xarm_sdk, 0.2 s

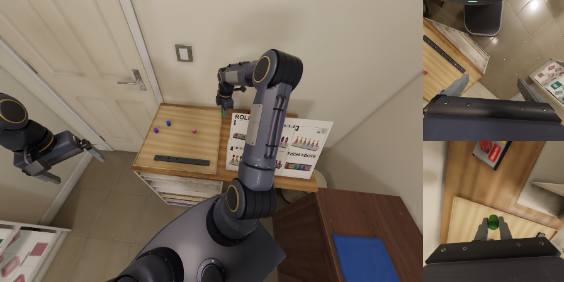R 488 -447 139, 0 0 -100, -95 30 0, 22. L 413 166 324, 0 0 -100, 0 100 0, 110. Base. Head -35 55. Camera 32 -43 740, 47 -33 -82, -58 -82 0
right.set_servo_cartesian([487.7, -447.0, 139.2, -179.9, 0.2, -107.6])
right.set_gripper_position(173)
left.set_servo_cartesian([413.2, 166.5, 324.0, -180.0, -0.1, 180.0])
left.set_gripper_position(850)
base.move(0.0, 0.0, 0.0)
head.move(-35.2, 55.1)

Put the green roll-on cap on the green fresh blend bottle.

right.set_servo_cartesian([462.3, -502.5, 139.1, -180.2, -0.1, -84.6])
right.set_gripper_position(0)
left.set_servo_cartesian([413.3, 166.6, 323.9, -180.0, -0.1, 180.0])
